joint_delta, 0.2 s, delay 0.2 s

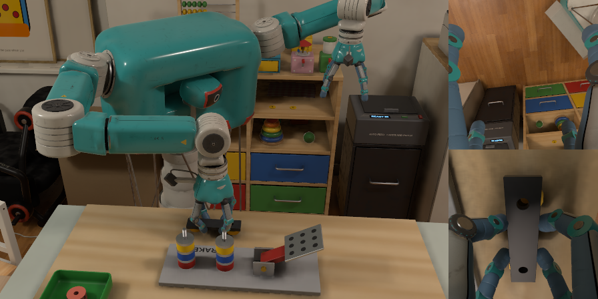R joints 89 49 -76 96 93 -86 -33, 495 -164 32, 0 -1 -100, -14 99 0, 39, tips 0 -26 123, 26 0 122, 0 26 122, -26 0 122. L joints 93 91 -61 126 -65 97 -31, 353 322 182, 0 0 -100, 0 -100 0, 126, tips 0 73 123, 73 0 123, 0 -73 123, -73 0 123. Torso joints 298. Camera 1215 -562 684, -75 44 -50, 52 86 -2

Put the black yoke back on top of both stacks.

R509503507499509489498485t500510496i486500495m500485494r516500494
